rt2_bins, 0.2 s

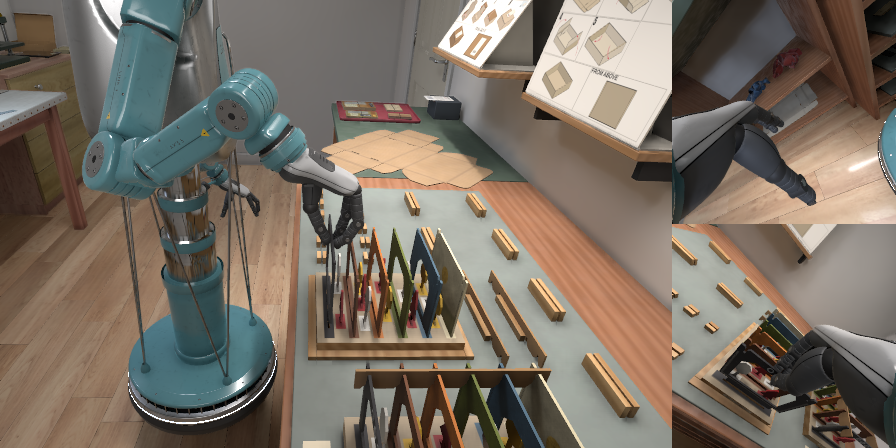R 269 -560 996, 6 -5 -100, 98 -19 7, 0, tips 15 38 124, 21 53 126, 4 54 125. L 144 310 581, -1 0 -100, -100 0 1, 96, tips 15 12 123, 21 -106 124, 4 -106 125. Base. Camera 137 -1080 1317, 22 84 -49, 97 -22 5

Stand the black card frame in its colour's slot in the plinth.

0 128 129 126 128 128 128 255 128 128 128 128 128 128 128 128 128 128 128 128 128 128 128 0 128 128 128 128 128 128 128 128 128 128 128 128
